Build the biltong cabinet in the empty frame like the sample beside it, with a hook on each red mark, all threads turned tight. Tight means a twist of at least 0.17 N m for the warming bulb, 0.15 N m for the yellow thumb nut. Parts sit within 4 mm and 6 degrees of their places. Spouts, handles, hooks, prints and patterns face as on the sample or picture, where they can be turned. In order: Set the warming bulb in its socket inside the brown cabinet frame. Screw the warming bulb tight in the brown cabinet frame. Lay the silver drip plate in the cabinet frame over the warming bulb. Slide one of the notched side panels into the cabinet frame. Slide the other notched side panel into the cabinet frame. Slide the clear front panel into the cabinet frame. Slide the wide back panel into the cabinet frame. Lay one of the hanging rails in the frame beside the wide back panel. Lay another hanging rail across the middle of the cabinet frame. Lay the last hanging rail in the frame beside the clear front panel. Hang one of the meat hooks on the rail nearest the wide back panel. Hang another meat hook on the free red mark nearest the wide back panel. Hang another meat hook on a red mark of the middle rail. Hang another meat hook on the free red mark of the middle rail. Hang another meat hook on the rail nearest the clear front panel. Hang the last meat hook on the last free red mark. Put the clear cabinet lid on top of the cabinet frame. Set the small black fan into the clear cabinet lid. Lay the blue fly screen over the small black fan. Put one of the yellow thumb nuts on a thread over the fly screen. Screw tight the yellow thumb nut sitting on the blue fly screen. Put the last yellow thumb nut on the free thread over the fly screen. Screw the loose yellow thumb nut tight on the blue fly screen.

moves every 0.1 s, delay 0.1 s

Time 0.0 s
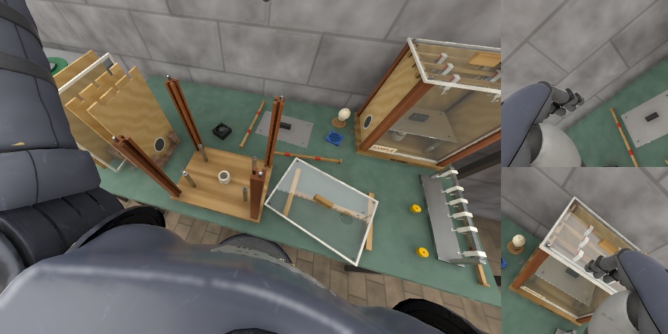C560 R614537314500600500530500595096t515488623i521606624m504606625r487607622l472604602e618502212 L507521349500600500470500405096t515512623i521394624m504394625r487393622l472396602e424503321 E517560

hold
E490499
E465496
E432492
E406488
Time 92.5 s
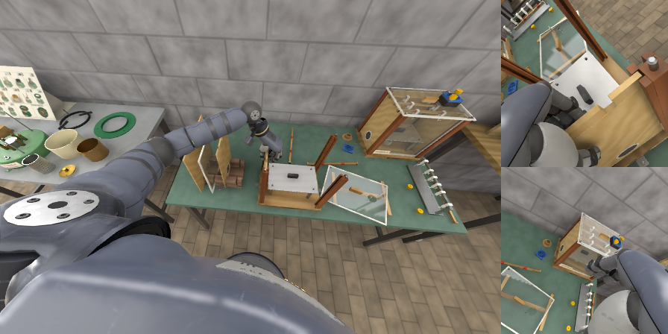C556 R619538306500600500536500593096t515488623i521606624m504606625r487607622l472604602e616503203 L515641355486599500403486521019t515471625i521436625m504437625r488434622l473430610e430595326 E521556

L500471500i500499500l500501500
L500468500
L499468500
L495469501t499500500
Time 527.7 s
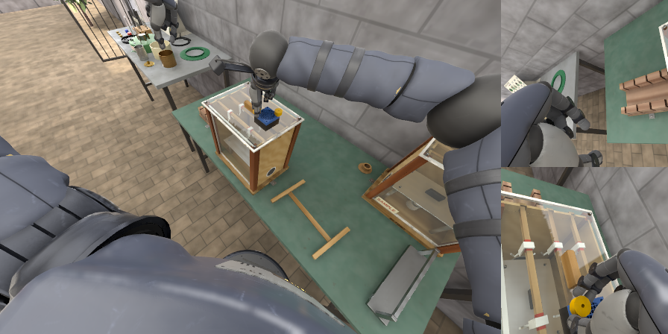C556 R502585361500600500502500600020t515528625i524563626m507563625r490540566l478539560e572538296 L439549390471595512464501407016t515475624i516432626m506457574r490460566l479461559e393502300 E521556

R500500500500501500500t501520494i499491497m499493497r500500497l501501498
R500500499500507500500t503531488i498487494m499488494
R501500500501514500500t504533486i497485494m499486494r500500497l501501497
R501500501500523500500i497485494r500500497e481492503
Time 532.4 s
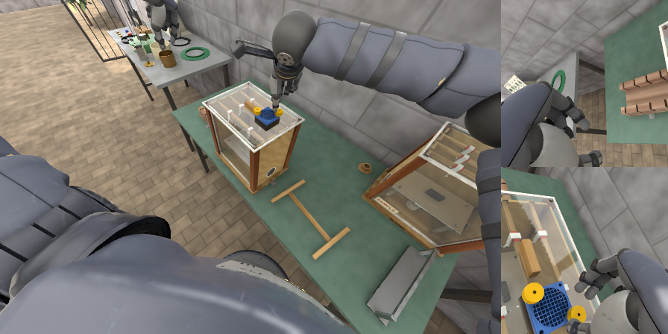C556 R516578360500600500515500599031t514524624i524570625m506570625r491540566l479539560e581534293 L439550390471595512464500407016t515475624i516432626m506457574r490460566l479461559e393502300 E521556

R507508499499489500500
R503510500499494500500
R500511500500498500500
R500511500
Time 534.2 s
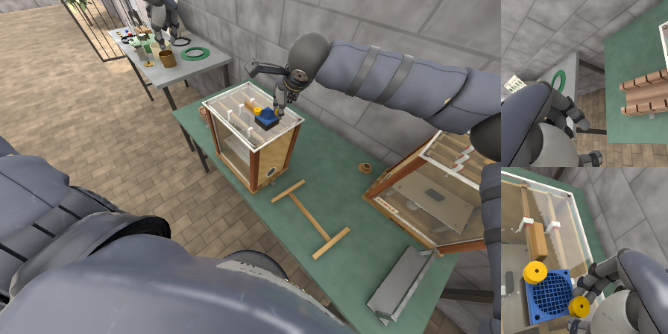C556 R519585360500600500501500600020t515526624i524561626m506561626r491540566l479539560e588540291 L439550390471595512464500407016t515475624i516432626m506457574r490460566l479461559e393502300 E521556

R500500499500507500500t502525493i498490496m500490495r500500497l500500497e496495501 L500499499
R500500499500514500500t504534487i497486494m499487492l501500497
R500499499500523500500t504531488m499486492r500500497
R500499500500529500500t504531488i497484494m499483492r499500497l501501497
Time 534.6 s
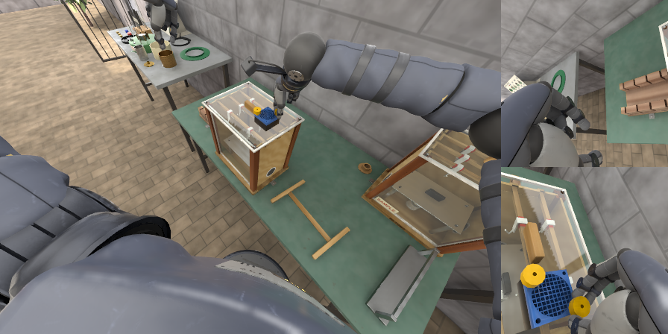C556 R519585360500600500511500599016t514529624i524559625m506560625r491540564l479539557e585538292 L439549390471595512464500407016t515475624i516432626m506457574r490460566l479461559e393502300 E521556

R501499500500532500500
R501499500500532500500t508530488r500500497l500500498e473494508
R501499499500526500500t511530488i497487494r500501497l500500498
R502499499500519500500t514531488i497488495m499482491l500500498
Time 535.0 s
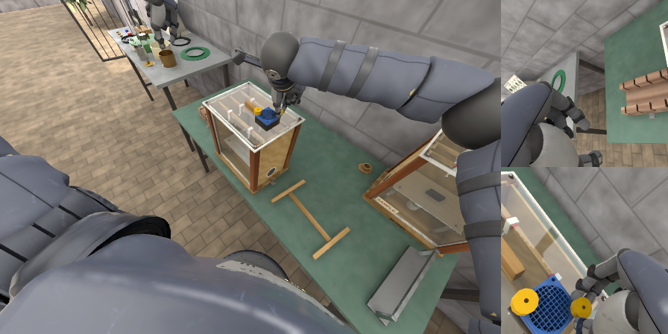C556 R519585360500600500553500585013t507530623i524556625m507560625r490540560l479540554e575536295 L439549390471595512464500407016t515475624i516432626m506457574r490460566l479461559e393502299 E521556

R502499499500511500500t517530488r500501497l500501498
hold
Rt519531487m495481490r500501498l500501499
hold
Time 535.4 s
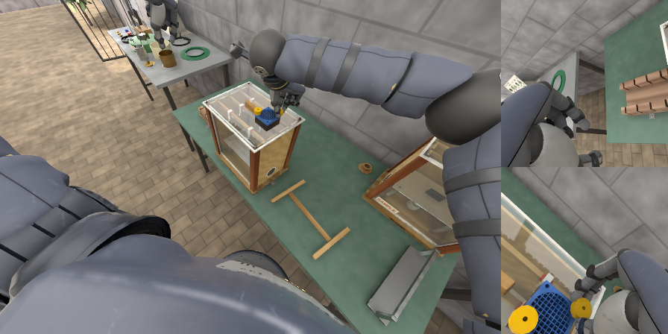C556 R519585360500600500567500574012t506530623i525555624m510560625r490541557l479540552e571536296 L439549390471595512464500407016t515475624i516432626m506457574r490460566l479461559e393502299 E521556

Rt515524492i497491496m498485493
R501499500500502500500t505507499i499497499m506495498
R501499501500505500500t498497501i499499500m508503501r500499501
R499500501500506500500t496497499i499499499m505504500
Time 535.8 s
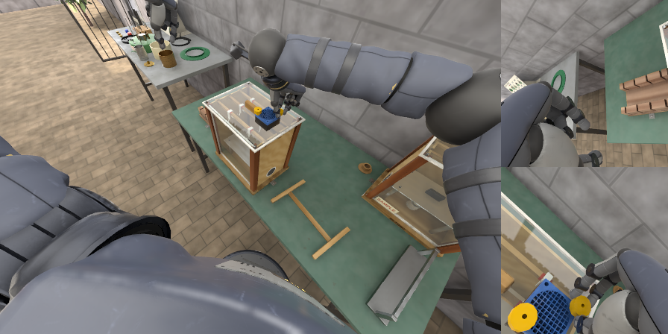C556 R520585360500600500568500573013t510531623i527559625m505558625r490542556l478541552e571536297 L439549390471595512464501407016t515475624i516432626m506457574r490460566l479461559e393502300 E521556

R498500500500506500500t497497499i499501499m503505500
R499500499500506500500t499496499i500503499m502505500
R500500499500505500500t504494501i500510500m499508500r500500502l501498503
Rt506498501i499509500m498505500r500501505l500498505
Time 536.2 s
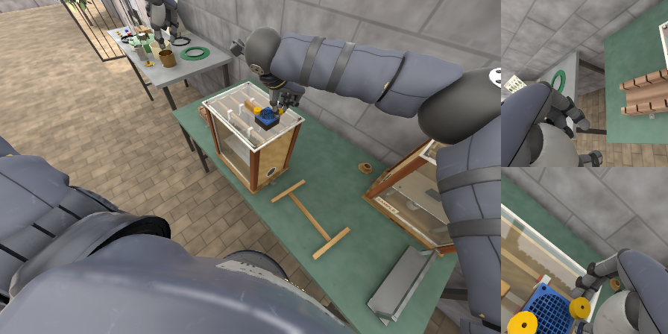C556 R519585360500600500574500567020t506526623i526560625m510564625r490541557l478541552e568536297 L439549390471595512464500407016t515475624i516432626m506457574r490460566l479461559e393502299 E521556

Rt507500501i498506501m497503500r500500505
Rm497500500
Rt503501500m498500500r499500502l501500502
R500498500t502496500i500505500m499504500r500500502
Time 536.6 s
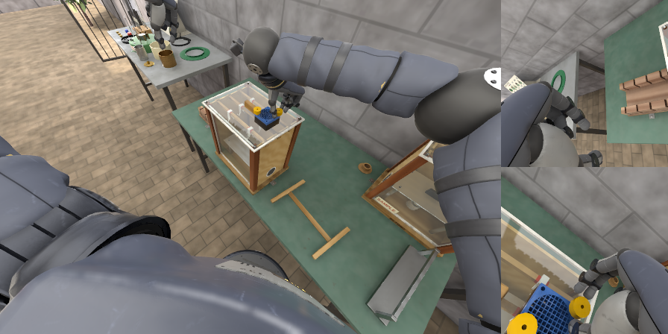C556 R519585360500600500576500565030t513524624i524569625m507569625r490541562l478539556e567537297 L439549390471595512464500407016t515475624i516432626m506457574r490460566l479461559e393502299 E521556

R500492499t501487500i500513500m500513500r500500502l501500502
R501485499t501485501i500515500m500515500r500500502l500500502
R503477497
R508472494t500495500r500499501e506482495
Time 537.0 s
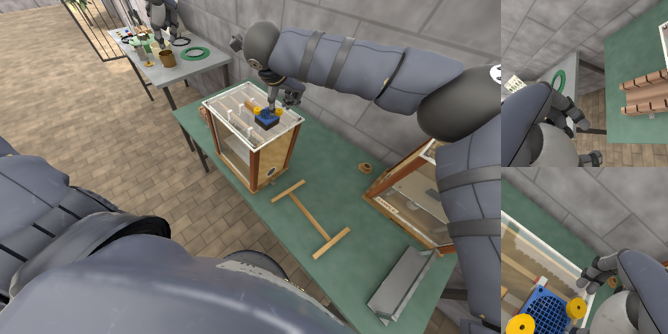C556 R519582359500600500576500565051t515514624i524580626m507580625r490541565l479539559e567535297 L439549390471595512464500407016t515475624i516432626m506457574r490460566l479461559e393502299 E521556

R516473487r500499501e516472489
R525475482e524467484
R527478481e525470482
R523482483e521480485
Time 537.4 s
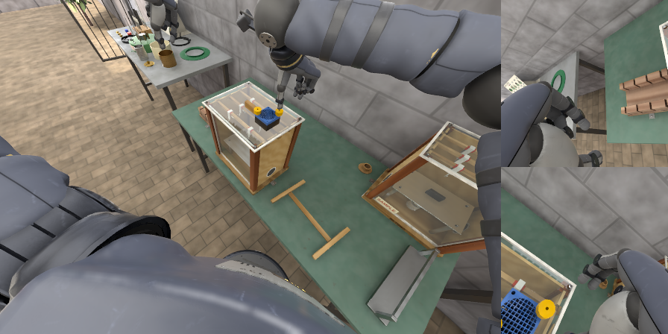C556 R526571355500600501576500565060t515509624i524584625m507584625r490540566l479539559e574525292 L439549390471595512464500407016t515475624i516432626m506457574r490460566l479461559e393502299 E521556

R515486488499500500500
R509489494
R504494498
hold
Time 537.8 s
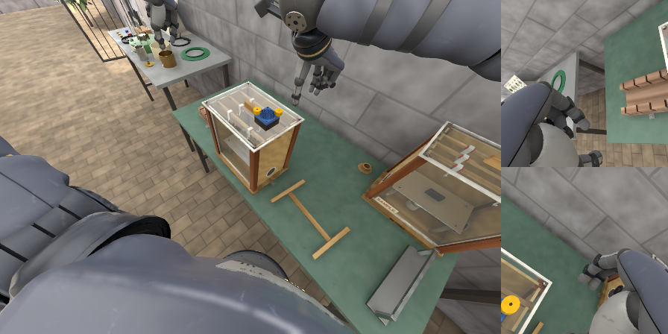C556 R533564349500600500576500565060t515509624i524584625m507584625r490540566l479539559e581519288 L439549390471595512464500407016t515475624i516432626m506457574r490460566l479461559e393502300 E521556

R500500499
hold
hold
hold
